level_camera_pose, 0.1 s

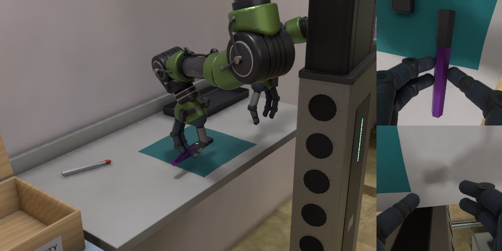R 204 572 1380, 0 100 0, 66 0 75, 46, tips 0 -32 146, 12 31 146, -12 31 146. L -18 584 1186, -8 99 10, 78 12 -62, 13, tips 0 17 145, 12 -13 146, -12 -13 146. Base. Camera 642, -1 40 92, 100 3 0
R551643595500600500566500575046t500500500i500500500m500500500 L496646546492599510578512438013t500500500i500500500m500500500 B500500500

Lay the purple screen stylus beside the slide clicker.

L507645563498600509576507436000t500493498i500505498m500505498
